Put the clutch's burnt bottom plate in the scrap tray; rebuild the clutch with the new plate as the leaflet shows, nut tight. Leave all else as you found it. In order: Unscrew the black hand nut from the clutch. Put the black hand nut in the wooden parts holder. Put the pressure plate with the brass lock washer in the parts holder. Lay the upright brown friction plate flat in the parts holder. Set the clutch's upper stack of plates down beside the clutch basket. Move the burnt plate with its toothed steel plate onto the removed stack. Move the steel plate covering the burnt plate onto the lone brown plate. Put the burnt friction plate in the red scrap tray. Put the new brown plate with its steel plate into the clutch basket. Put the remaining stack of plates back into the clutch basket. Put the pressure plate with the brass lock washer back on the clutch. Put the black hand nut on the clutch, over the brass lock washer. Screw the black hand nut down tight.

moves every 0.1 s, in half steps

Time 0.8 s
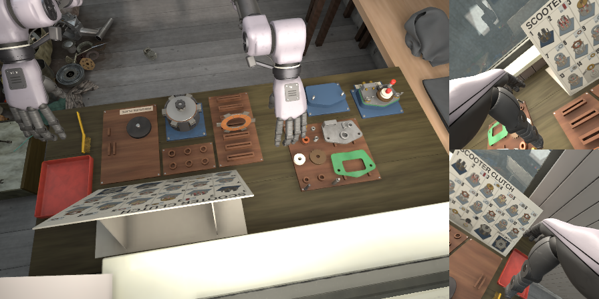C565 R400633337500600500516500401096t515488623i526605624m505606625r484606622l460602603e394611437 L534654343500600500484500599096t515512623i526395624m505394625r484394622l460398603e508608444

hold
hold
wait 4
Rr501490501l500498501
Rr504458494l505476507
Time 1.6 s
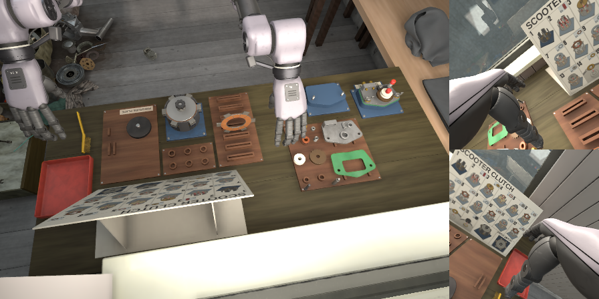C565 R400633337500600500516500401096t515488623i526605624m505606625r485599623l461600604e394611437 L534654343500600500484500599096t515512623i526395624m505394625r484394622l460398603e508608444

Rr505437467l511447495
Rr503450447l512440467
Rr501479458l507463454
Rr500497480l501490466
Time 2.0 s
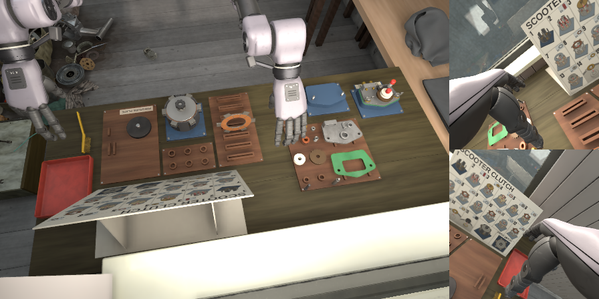C565 R400633337500600500516500401096t515488623i526605624m505606625r489540572l473536570e394611437 L534654343500600500484500599096t515512623i526395624m505394625r484394622l460398603e508608444

Rr500499493l499502485
Rr500500495l500501494
Lm500502500
Lm500519499r501511501l501502501
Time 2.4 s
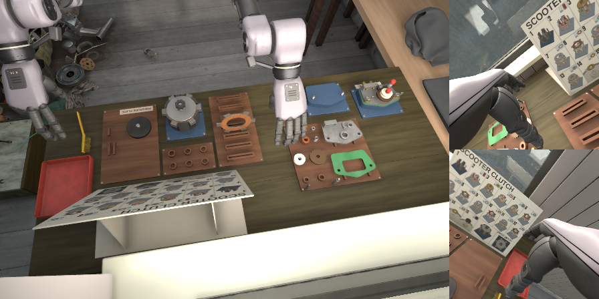C565 R400633337500600500516500401096t515488623i526605624m505606625r489540567l473538560e394611437 L534654343500600500484500599096t515512623i526395624m505396625r484394622l460398603e508608444

Lm500544485r504542494l505524507
Li500501500m500555462r505563467l511553495
Lm500540457r503550447l512560467
Lm500517470r501521458l507537454
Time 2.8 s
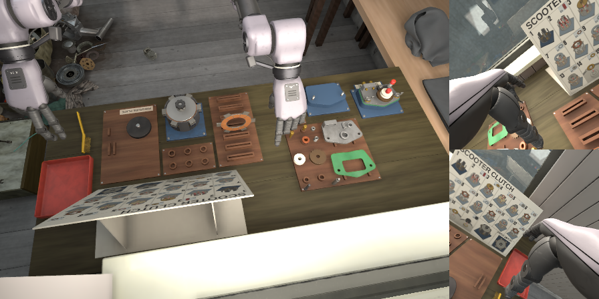C565 R400633337500600500516500401096t515488623i526605624m505606625r489540566l473537560e394611437 L534654343500600500484500599072t515512623i526396625m505455585r489460580l473461586e508608444

Lm500504487r500503480l501509466
Lm500501494r500501493l499498485
Li500501501m500500495r500500495l500499494
R497504506500506500500t500503501i500497501m500496500 L498500510498506502500t500497501i499508501
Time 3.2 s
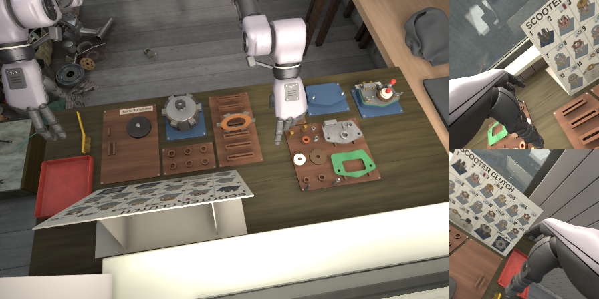C565 R400633337500600500515500401096t515488623i526605624m505606625r489540566l473537560e394611437 L534654343500600500485500599071t515512623i526396625m505456575r489461567l473462561e508608444

R493508517500518500500t500507501i499493501m500493500 L498498524495516503500t500493501i499511501
R491514529500528500500t500510501i499490501m500490500 L498498538493524505500t500490501i499512500
R489518533500534500500t500511500i499490500m500490500 L497498546491530507500t500489501i499510500
R489516533500534500500t500510500i499491500m500489500 L494496548491534509500t500490500i499510500
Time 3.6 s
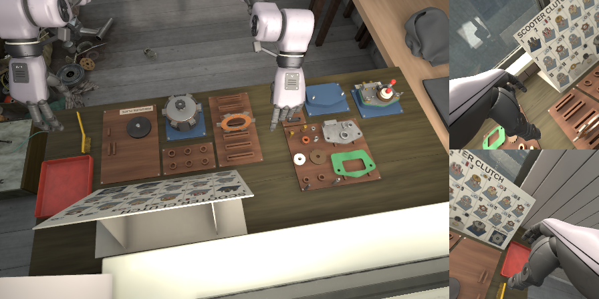C565 R397636343500600500493500400079t515500624i525593626m505594625r489540566l473537560e397613443 L533653351496600494504506600051t515500625i524412626m505456574r489460566l473462560e512611453

R486518534500536502500t500510500i499490500m500489500 L494496548491534509500t500490500i499511500
R487518532500536502500t500511500i499490500m500489500 L496496548491534509500t500489500i499511500
R487518532500536500500t500511500i499490500m500489500 L496498550491534509500t500489500i499511500
R489518533500536500500t500502500i500501500m500499500 L494496548491534509500t500490500i499511500
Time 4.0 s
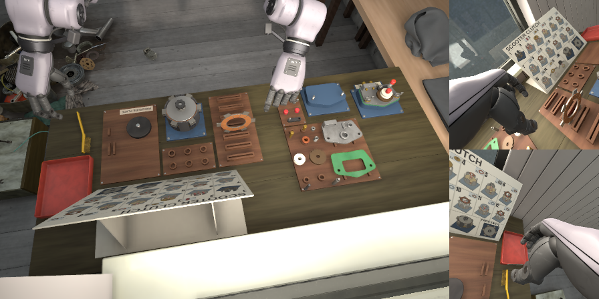C565 R395639349500600500470500405055t515511624i524582626m505582625r489540566l473537560e402614451 L532652360489599490526513596034t515489625i523424626m505456574r489460566l473462560e521613465

R488518535500536502500t500513499i500495499m500494499r500500498l500500498 L494496548490534511500t500491500i500505500
R488518535500536502500t499500500i500498500m500498500r500500499l500500499 L496496550490534511500t500492500i500505500
R486518534500536500500t500502500i500495500m500496500 L496498548489534508500t500492500
R485516532500536500500t501508499i500495499m500496499 L496498548489534508500t501491498i499513497m500500499r500500499l500500499
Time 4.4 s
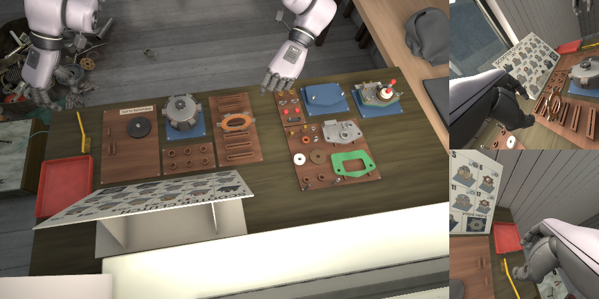C565 R392644358500600499443499418047t515516624i523578626m505578625r489540565l473537559e407614457 L530651372479597485550524583018t515477625i522433626m505456574r489460566l473462560e533611475

R487518532500536500500t502524495i499489498m500490497r500500498l500501498 L496496548491532509500t500500499i500501500m500500501r500500499
R488518535502536502500t500501500i500499500m500499500r500500501l500500501 L496496548493534509500t499499500m500500501r500499500
R486518534502536502500t499491502i500503501m500503502 L494496548491534509500t499501501r500500501
R486518534500538500500t499486502m500505502 L497498546491534509500l500500501
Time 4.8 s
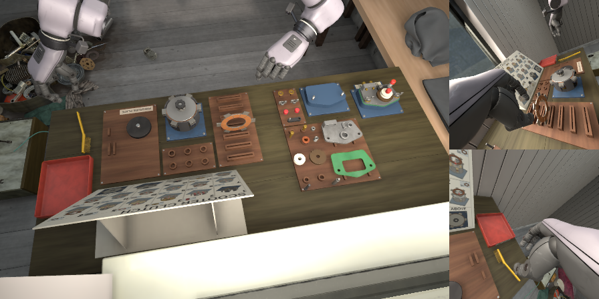C565 R389648365499600500423499437040t515521624i523575625m505575625r489540566l473538560e410614461 L528650382470594484568532566016t515475624i522433626m505456575r489460566l473462559e545607482

R488518535500536500500 L497498546491534509500i500499500
R487516532500536500500t500498500 L497496546491534509500
R487518532500536500500 L496498548491534509500
R486518534500536502500 L497498546491534509500
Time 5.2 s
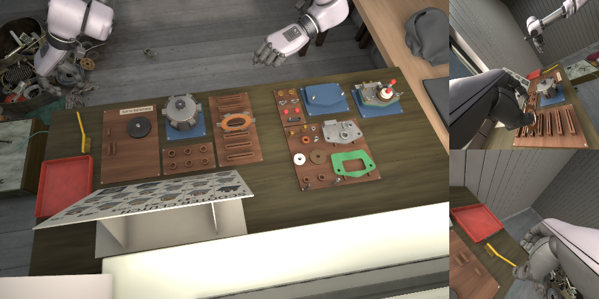C565 R386651373499600499408499460044t515517624i523576625m505576625r489540566l473537560e411614464 L527649393461591486580541544016t515475624i522432626m505456575r489460567l473462560e554603485

R487516532502536502500 L497496544491532509500
R489518533502536500500 L497496546491534509500
R487518532500536500500 L495496546491534509500
R487514528500530500500 L494498540493528507500
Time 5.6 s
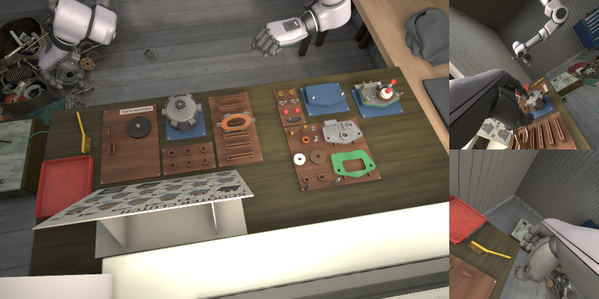C565 R383655380499600500401499486044t515517624i523576625m505576625r489540566l473537560e411613465 L526648402453587490585548520016t515475624i522432626m505456575r489460567l473462560e558600486

R491510521500522500500 L496500528495520505500
R496506512502512500500 L498500514497512504500
R499502504 L501498504
R500500500500500500500
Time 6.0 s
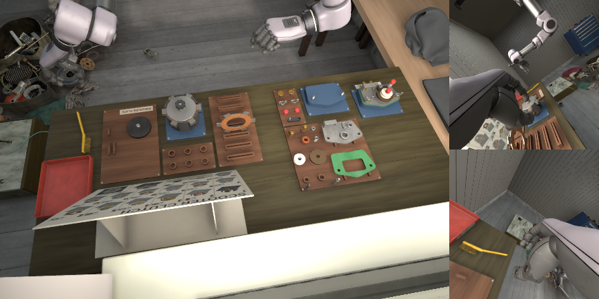C565 R382656382499600500400499494044t515517624i523576625m505576625r489540566l473537560e410614465 L526648405450586492585550513016t515475624i522432626m505456575r489460567l473462560e558600486

L500500500
hold
hold
L500502500
R500510500e500512498 L500512500e498512498
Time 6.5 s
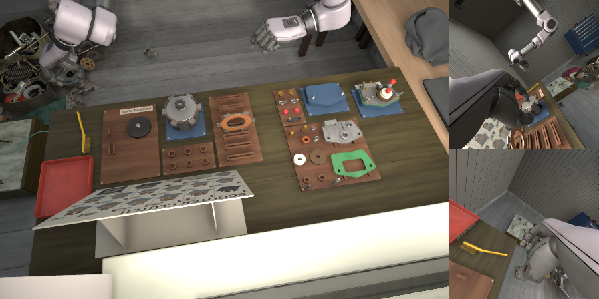C565 R382656382499600500400499494044t515517624i523576625m505576625r489540566l473537560e410613465 L525649405450586492585550513016t515475624i522432626m505456575r489460567l473462560e558600486

R500524500e500526498 L500524500e500526498
R500530500e500532498 L500528500e502530500
R500522500e500524500 L500522500e500524500
hold
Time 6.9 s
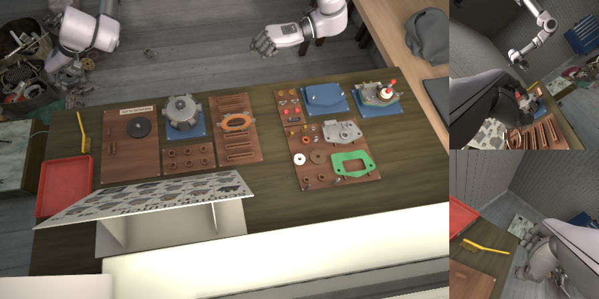C565 R382662382499600500400499494044t515517624i523576625m505576625r489540566l473537560e410619465 L525654405450586492585550513016t515475624i522432626m505456575r489460567l473462560e558605486

hold
hold
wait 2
B500502500
B502508500
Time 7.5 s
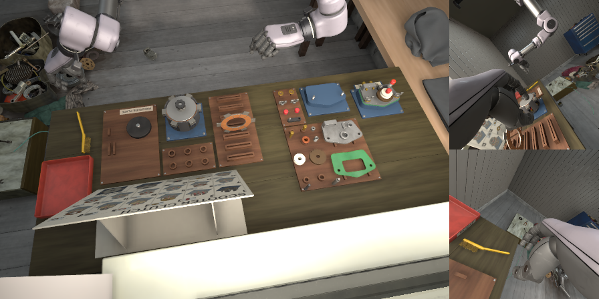C565 R382661382499600500400499494044t515517624i523576625m505576625r489540566l473537560e410619465 L525654405450586492585550513016t515475624i522432626m505456575r489460567l473462560e558605486

B505518500
B508530500
B510540500
B513550500
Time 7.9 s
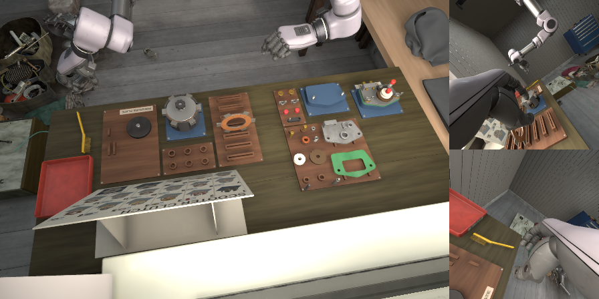C565 R394661381499600500400499494044t515517624i523576625m505576625r489540566l473537560e422619464 L537654404450586492585550513016t515475624i522432626m505456575r489460567l473462560e570605485

B515556500
B516561500
B516562500
B516563501
